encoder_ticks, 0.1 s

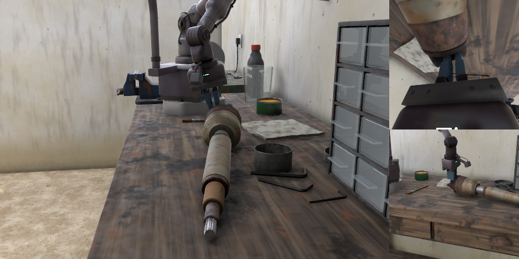R joints 28 59 -49 97 65 62 -36, 234 -358 979, 16 15 -98, -92 -34 -21, 9. Camera 626 -1290 1169, -42 87 -25, 90 43 -2
2362,2723,1494,3155,2784,2751,1635,9

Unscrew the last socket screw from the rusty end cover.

2380,2716,1508,3158,2801,2756,1617,24
